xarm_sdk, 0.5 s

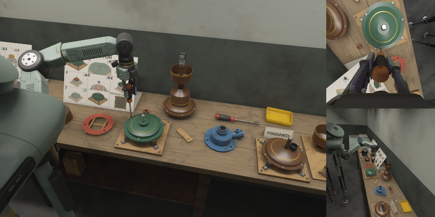R 663 -173 225, 0 0 -100, -92 39 0, 30. Base. Camera -224 -529 934, 74 16 -65, 22 -98 1
arm.set_servo_cartesian([662.7, -173.2, 225.1, 180.0, 0.3, -112.8])
arm.set_gripper_position(215)
base.move(0.0, 0.0, 0.0)

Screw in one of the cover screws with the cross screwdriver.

arm.set_servo_cartesian([661.1, -171.9, 223.0, 179.9, 0.3, -175.7])
arm.set_gripper_position(152)
base.move(0.0, -0.2, 0.0)
